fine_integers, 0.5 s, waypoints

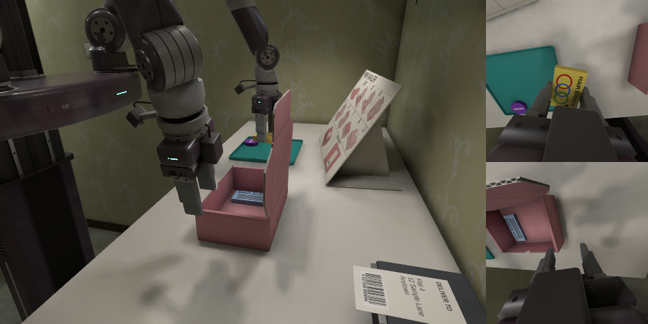R 450 -154 134, -1 26 -97, 0 -97 -26, 50. L 465 300 105, 0 2 -100, -34 -94 -2, 54. Base. Camera 647 -552 365, -27 89 -37, 96 28 -3
45030,-15362,13419,-28828,-30,184,5021,46548,30044,10529,-30783,5383,30,5370,0,0,0

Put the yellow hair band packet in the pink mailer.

45043,-15416,13407,-28832,-28,183,5021,48588,10622,10854,-31243,2291,-25,5169,-9,-16,-1
